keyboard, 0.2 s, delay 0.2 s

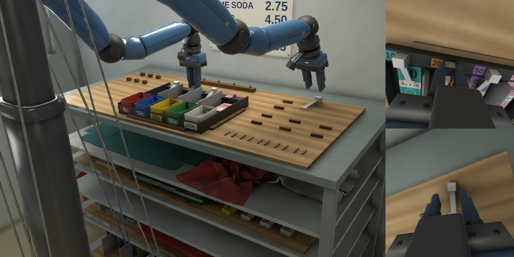R 407 431 1355, 26 94 23, 67 0 -74, 40. L -16 448 1496, 1 100 1, 80 -1 -60, 19. Base. Camera 514, -2 39 92, 100 5 0

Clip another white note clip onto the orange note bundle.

L> d3 r20 w3 x19
